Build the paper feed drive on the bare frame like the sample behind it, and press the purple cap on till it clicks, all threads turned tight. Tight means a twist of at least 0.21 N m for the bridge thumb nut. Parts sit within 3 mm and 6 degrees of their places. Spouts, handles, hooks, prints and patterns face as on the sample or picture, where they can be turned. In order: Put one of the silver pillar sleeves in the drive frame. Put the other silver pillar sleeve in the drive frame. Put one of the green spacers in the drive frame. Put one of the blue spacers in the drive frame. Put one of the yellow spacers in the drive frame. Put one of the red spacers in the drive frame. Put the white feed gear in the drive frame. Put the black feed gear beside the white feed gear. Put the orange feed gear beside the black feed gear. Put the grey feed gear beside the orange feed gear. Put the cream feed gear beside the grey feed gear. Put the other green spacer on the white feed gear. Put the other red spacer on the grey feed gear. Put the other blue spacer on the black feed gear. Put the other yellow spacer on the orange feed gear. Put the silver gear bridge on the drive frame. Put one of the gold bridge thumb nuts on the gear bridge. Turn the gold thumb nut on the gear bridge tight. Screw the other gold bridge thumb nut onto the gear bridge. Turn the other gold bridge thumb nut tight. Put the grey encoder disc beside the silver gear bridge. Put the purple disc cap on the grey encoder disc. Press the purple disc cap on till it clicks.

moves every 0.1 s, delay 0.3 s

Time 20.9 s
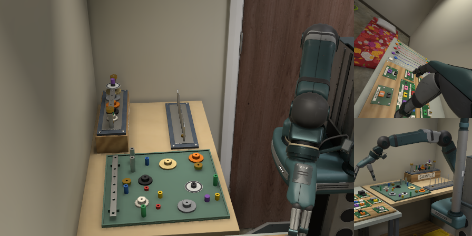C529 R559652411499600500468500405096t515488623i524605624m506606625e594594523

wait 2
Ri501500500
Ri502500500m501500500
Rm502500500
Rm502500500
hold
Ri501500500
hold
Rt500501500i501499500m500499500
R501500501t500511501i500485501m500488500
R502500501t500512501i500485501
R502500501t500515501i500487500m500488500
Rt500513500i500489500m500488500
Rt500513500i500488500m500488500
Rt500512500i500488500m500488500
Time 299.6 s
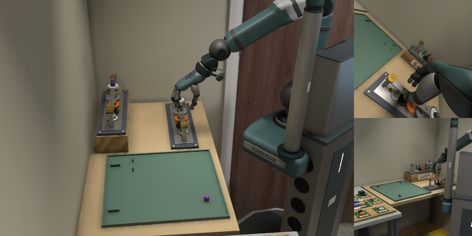C529 R507677583500600501400500492024t515527625i524566625m506566626e614585595

R510508439499484500500
R510508439499485500500
R510508439499485500500
R511508440499486500500
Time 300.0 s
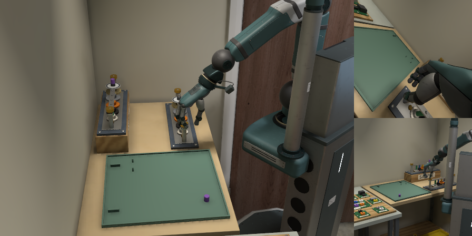C529 R510680559500600501405500468024t515527625i524566625m506566626e610585595

R511508440499486500500
R511508440499487500500
R511508440499488500500
R511508440499488500500
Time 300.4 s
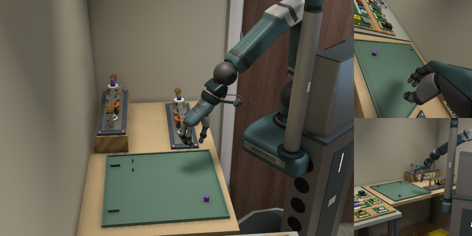C529 R514684535500600501414500448024t515527625i524566625m506566626e601585591

R511509442499489500500
R510513449499491500500
R508516459499493500500
R506518475499496500500
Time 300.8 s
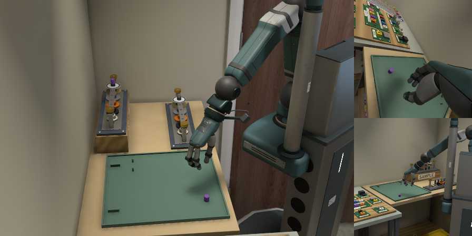C529 R517687511500600501425501434024t515527625i524566625m506566626e592586582

R504518488
R502511497
R501504499
hold
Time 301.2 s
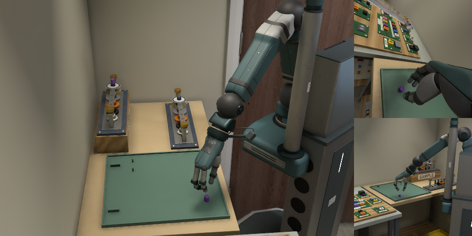C529 R520693495500600501433500426024t515527625i524566625m506566626e585590572

hold
R500506499
R499512498500499500500
R499515498
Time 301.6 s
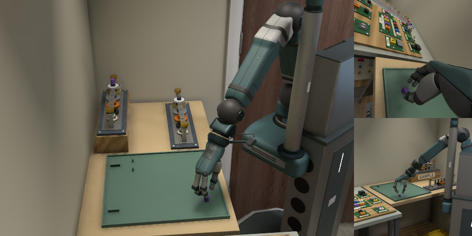C529 R520696494500600500433500426024t515527625i524566625m506566626e584591570

R500513499
R500507500
R500502501
hold
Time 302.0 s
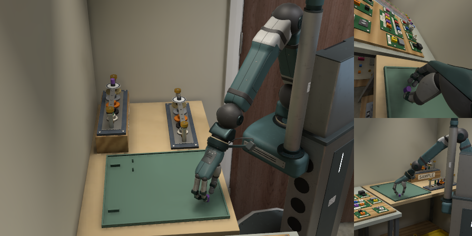C529 R520700493500600500433500426024t515527625i524566625m506566626e582592568

R500500500500500500500t500507500i500496500m500495500
hold
Ri500495500m500494500
Rt500506500i500495500m500494500
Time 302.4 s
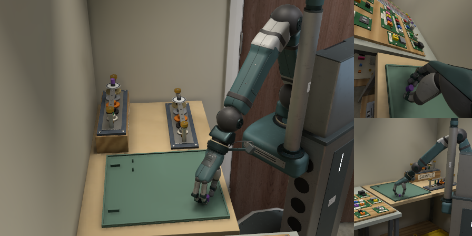C529 R520702493500600500433500426024t515527625i524566625m506566626e582593567

Rt500505500i500495500m500494500
Rt500503500i500495500m500494500
Rt500500499i499495500m500500499
Rt500505498i499499499m500497498
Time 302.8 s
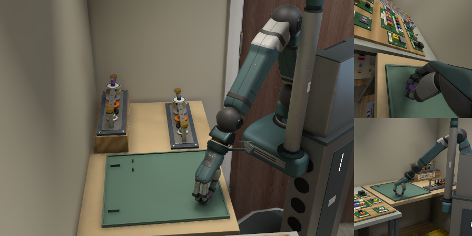C529 R520702493500600500433500426011t515534625i524561625m506560626e581593567

Rt501510497i499499499m500496498
Rt501508498m500496499
hold
hold
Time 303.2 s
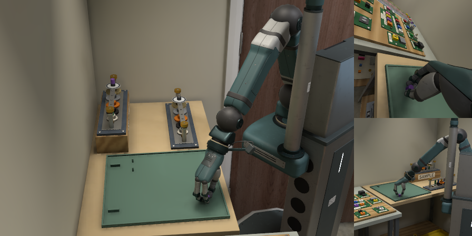C529 R520702493500600500433500426009t515534625i524557626m506558626e582593567

R500490501
R500480503
R498471512500502500500
R496468524500504500500
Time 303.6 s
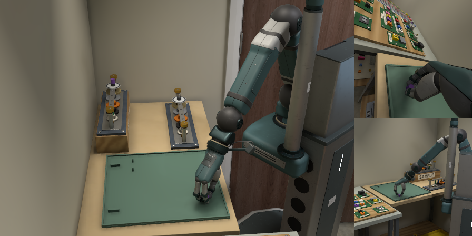C529 R520702493500600500433500426007t515536625i524558625m506558626e582593567

R494474539500507500500
R492483549500510500500
R491490554500511500500t500506499i499497499
R490492556501511500500
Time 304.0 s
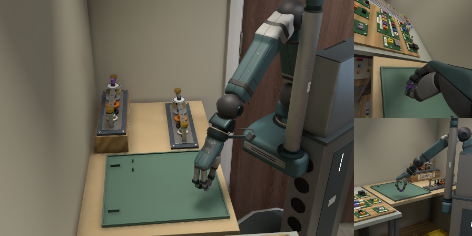C529 R519691498500600500431500428007t515536625i524558625m506558626e587589575

R490492558501512500500t500507498m500495498
R489493558501513500500
R489493558501514500500i500497499
R489493558501514500500
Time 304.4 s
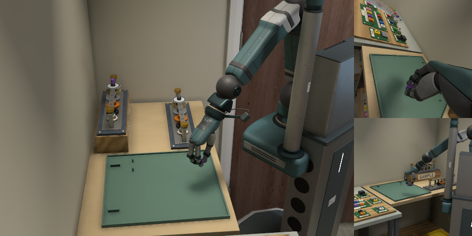C529 R516686520500600500421500439007t515535625i524558625m506558626e596586586

R490492559501515500500
R490492559501515500500
R490493559501516500500
R489492560501516500500
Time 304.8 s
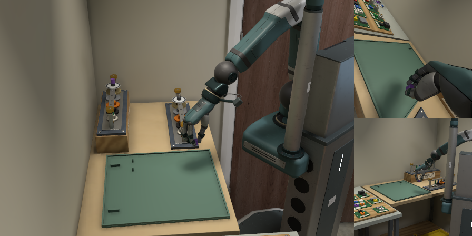C529 R513683543500600499410500455007t515536625i524558625m506558626e605585594

R489492560501516500500
R490493560501516500500
R490493561501517500500
R490492561501516500500
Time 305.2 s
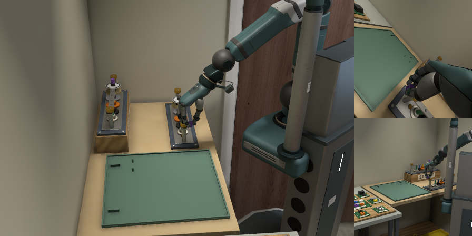C529 R509679566500600499403500477007t515536625i524558625m506558626e612585596

R490492560501516500500
R490492560501516500500
R491493561501515500500
R491494559501514500500
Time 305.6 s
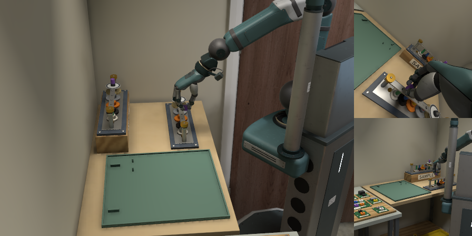C529 R505676590500600499400500500007t515536625i524558625m506558626e614585594

R493499551501512500500
R495505540501509500500
R498512525501505500500
R499515513t500506499
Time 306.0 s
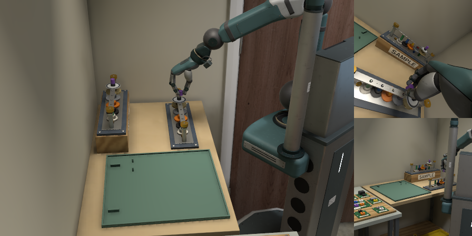C529 R502673613500600499402500522007t515536625i524558625m506558626e609585593

R500511506501501501500t500505499i499498500m500496498
hold
R501501501
hold
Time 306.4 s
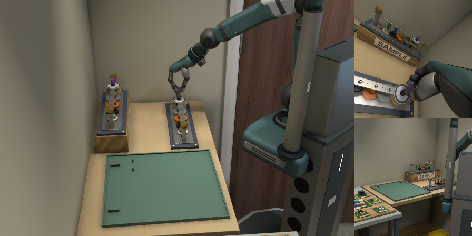C529 R500677624500600500405500530007t515536625i524558625m506558626e604585595

hold
R500501500
R500502501
R500504501500500499500
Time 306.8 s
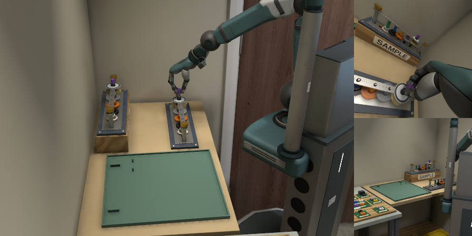C529 R500678624500600500405499531008t515535625i524558626m506558626e604585595

R500504500
R500504500
R500504500
hold
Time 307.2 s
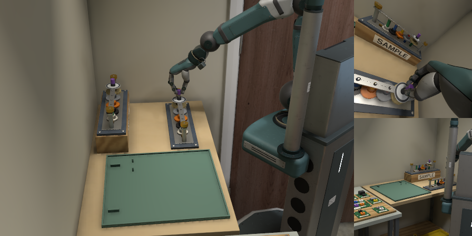C529 R500679625500600500405500531008t515535625i524558626m506558626e603585595

hold
hold
R500504500
R500508500t500504499i500499499m500497499
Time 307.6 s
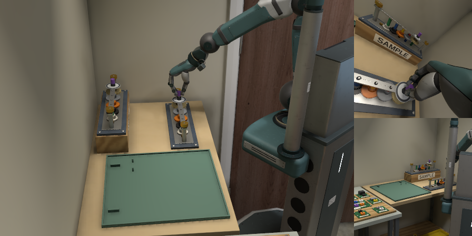C529 R500680625500600500405500531008t515535625i524558626m506558626e602585595

R500506500t500501500i500499500m500499500
Rt500499500i500501500m500501500
Rt500497500i500504500m500504500
Rt500495500i500506500m500505500
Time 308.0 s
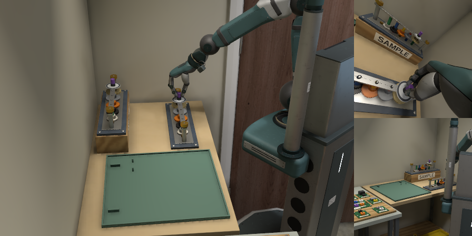C529 R500682625500600500405500531008t515535625i524557625m506558626e601585596

Rt500492499i500509500m500509499
Rt500495499i500505500m500505499
Rt500498500
Rm500499500
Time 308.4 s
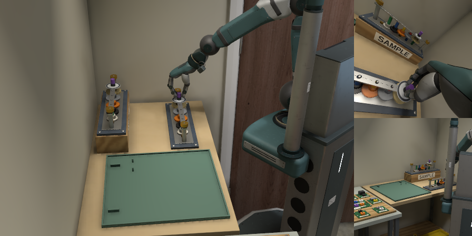C529 R500683624500600500405500531016t515531625i524562626m506562626e601585596

Rt500501500
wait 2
R500495500
R500489500
R500487500
R499489500
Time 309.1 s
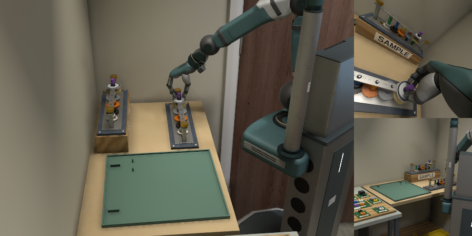C529 R500683624500600500405500531022t515528625i524566626m506565625e601585596

R499493500
hold
hold
Rt500505500i500495500m500495500
